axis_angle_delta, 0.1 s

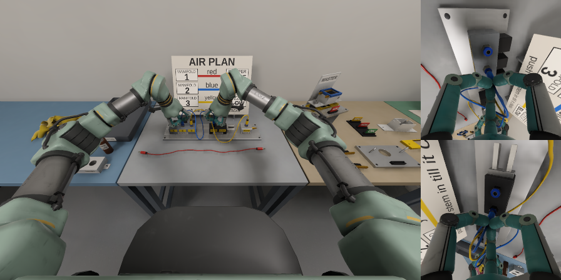R 653 -19 83, 29 23 -93, -89 41 -17, 5, tips 0 -12 131, 5 3 128, -11 7 132. L 652 143 83, 34 -22 -92, 84 50 19, 5, tips 0 12 131, 5 -3 129, -11 -7 132. Base. Head 0 46. Camera 105 0 516, 69 0 -72, 0 -100 0

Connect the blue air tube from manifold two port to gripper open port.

right position: 0.0 0.0 -1.6; rotation: -0.45 0.89 -0.05 0.6; gripper: 0.0; thumb: 0.0 0.6 -0.3; index: -0.3 -0.2 -0.2; middle: 0.9 -0.6 -0.6
left position: 0.0 0.0 -1.5; rotation: 0.38 0.92 0.06 0.5; gripper: 0.0; thumb: 0.0 -0.5 -0.3; index: -0.3 0.2 -0.2; middle: 0.7 0.6 -0.5
base: 0.0 0.0 0.0
